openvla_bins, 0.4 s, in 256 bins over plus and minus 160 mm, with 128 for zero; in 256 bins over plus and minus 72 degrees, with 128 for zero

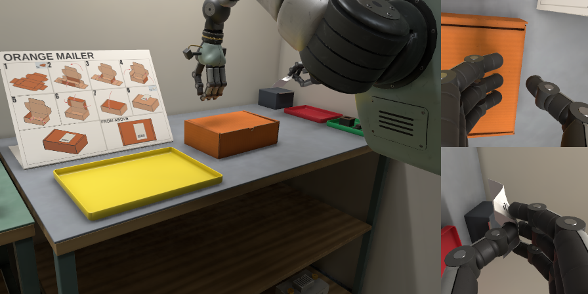R 289 -279 1407, -62 -5 78, -11 -98 -15, 0, tips 0 -5 144, 23 4 145, 0 8 147, -23 2 144. L -46 -162 1081, -15 90 41, -64 -41 65, 24, tips 0 22 145, 23 -21 147, 0 -20 147, -23 -20 147. Base. Camera 367, 5 -94 -33

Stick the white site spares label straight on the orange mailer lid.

89 146 68 128 128 128 0 128 128 128 128 128 128 128 127 127 128 128 128 128 128 128 128 128 128 47 128 128 128 128 128 128 128 128 128 128 128 128 128 128 128
